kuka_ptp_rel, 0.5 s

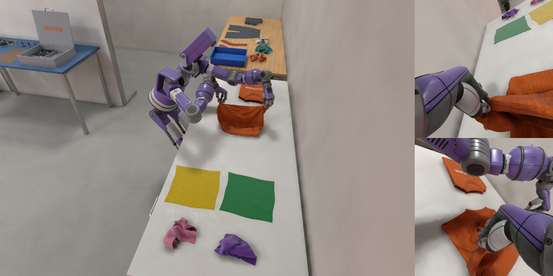R joints 107 36 -66 139 -114 84 -133, 369 9 978, 0 0 -100, 63 78 0, 0, tips 15 41 124, 22 51 126, 3 50 125, -13 47 122. L joints 101 13 -28 56 53 -86 -26, 691 97 979, 0 0 -100, -67 74 0, 0, tips 14 -34 124, 21 -50 126, 2 -49 127, -13 -48 123. Torso joints 371. Base. Camera 943 -1432 1956, -32 68 -66, 90 44 2

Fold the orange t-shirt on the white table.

R: PTP_REL {A1 -0.07, A2 0.18, A3 0.08, A4 0.09, A5 0.04, A6 -0.06, A7 -0.07}
L: PTP_REL {A1 0.01, A2 -0.07, A3 -0.04, A4 0.03, A5 -0.07, A6 -0.01, A7 0.08}
L: GRIP(0.0)
SET_base({forward 4.8, left -18.5, turn_left 0.01})
